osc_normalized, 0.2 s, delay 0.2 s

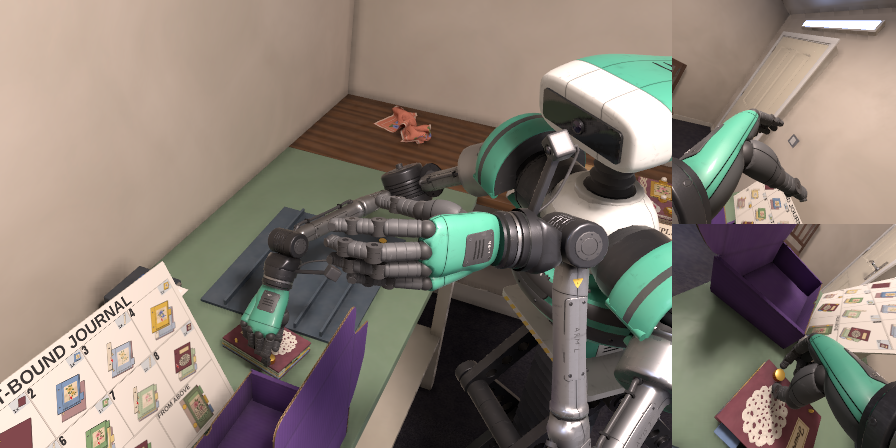R 517 -196 46, 0 -1 -100, 59 80 -1, 14, tips 15 26 124, 15 67 126, 6 44 68, -10 42 60, -21 40 55. L 499 179 610, 73 -67 -11, -68 -70 -22, 96, tips 15 12 123, 21 -106 124, 4 -106 125, -13 -107 122, -28 -104 102. Base. Camera 708 705 979, -27 -79 -56, -96 28 6

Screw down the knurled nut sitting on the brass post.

[0.008, 0.006, 0.003, -0.004, 0.001, 0.577, 0.70, 0.000, 0.000, 0.000, 0.000, 0.000, 0.000, 0.000, 0.000, 0.007, 0.000, -0.004, 0.008, -0.001, -0.003, 0.006, 0.000, 0.000, 0.000, 0.000, 0.000, 0.000, -1.00, 0.000, 0.000, 0.000, 0.000, 0.000, 0.000, 0.000, 0.000, 0.000, 0.000, 0.000, 0.000, 0.000, 0.000, 0.000, 0.000, 0.000, 0.000]
